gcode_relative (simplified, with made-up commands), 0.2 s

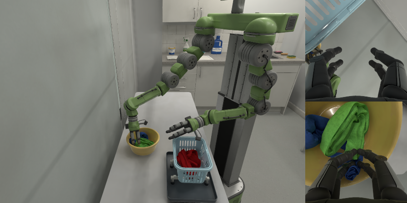R 645 -69 65, 5 29 -95, 18 94 30, 0, tips 18 -4 147, 18 10 147, -18 10 147, -18 -10 147. L 518 159 255, 99 -5 -14, 14 66 74, 70, tips 18 43 146, 18 -43 147, -18 -43 146, -18 43 147. Base. Camera 904 804 821, -36 -82 -45, -91 41 -2

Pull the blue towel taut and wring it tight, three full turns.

T1 G91 G1 X0.4 Y0.3 Z8.4
T1 M100 (thumb) 0.0 1.0 0.0
T1 M100 (index) 0.0 -3.6 -0.2
T1 M100 (middle) 0.0 -3.6 0.1
T1 M100 (ring) 0.0 2.7 0.1
T2 G91 G1 X0.0 Y0.0 Z0.0 A0.0 B0.0 C0.0 S70.5
